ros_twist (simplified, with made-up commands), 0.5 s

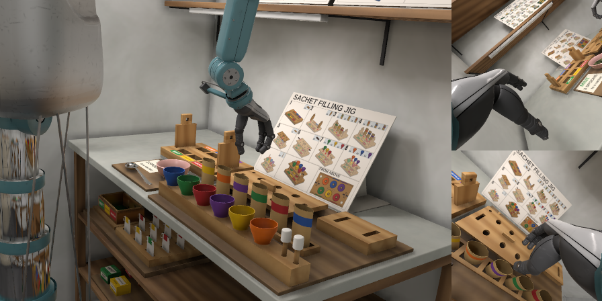R 164 -568 178, 2 1 -100, 76 -65 0, 42, tips 15 18 125, 21 75 126, 4 75 125. L 464 101 237, 27 -44 -86, -45 73 -52, 96, tips 15 12 123, 21 -106 124, 4 -106 125. Base. Camera -1029 -821 495, 93 25 -26, 28 -96 7

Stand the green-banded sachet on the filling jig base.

right_twist: {linear: {x: -0.089, y: -0.061, z: -0.051}, angular: {x: -0.01, y: 0.02, z: 0.02}}
right_gripper: {position: 0.042}
right_thumb: {thumb_x: 0.000, thumb_y: 0.000, thumb_z: 0.000}
right_index: {index_x: 0.000, index_y: 0.000, index_z: 0.000}
right_middle: {middle_x: 0.000, middle_y: 0.000, middle_z: 0.000}
left_twist: {linear: {x: 0.000, y: 0.000, z: 0.000}, angular: {x: 0.00, y: 0.00, z: 0.00}}
left_gripper: {position: 0.096}
left_thumb: {thumb_x: 0.000, thumb_y: 0.000, thumb_z: 0.000}
left_index: {index_x: 0.000, index_y: 0.000, index_z: 0.000}
left_middle: {middle_x: 0.000, middle_y: 0.000, middle_z: 0.000}
cmd_vel: {linear: {x: 0.000, y: 0.000}, angular: {z: 0.000}}
